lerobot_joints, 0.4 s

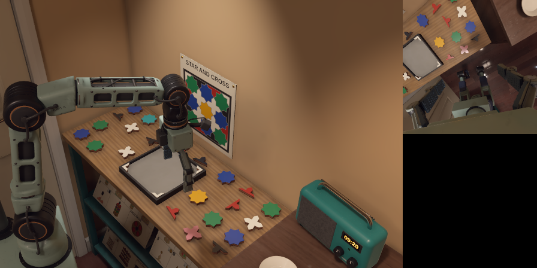R joints 16 3 7 96 0 81 -8, 428 -61 325, 0 0 -100, 0 -100 0, 138. Torso joints 313. Base. Camera 77 -974 1241, 33 71 -62, 91 -42 0
{"j1.pos": 15.7, "j2.pos": 2.8, "j3.pos": 7.3, "j4.pos": 96.2, "j5.pos": -0.4, "j6.pos": 80.9, "j7.pos": -8.3, "grip.pos": 100, "t1.pos": 313.2, "forward.pos": 0.0, "left.pos": 0.0, "turn_left.pos": 0.0}

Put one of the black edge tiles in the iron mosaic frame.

{"j1.pos": 15.6, "j2.pos": 2.8, "j3.pos": 7.4, "j4.pos": 96.2, "j5.pos": -0.4, "j6.pos": 80.9, "j7.pos": -8.2, "grip.pos": 100, "t1.pos": 313.2, "forward.pos": 0.9, "left.pos": 4.5, "turn_left.pos": 0.3}
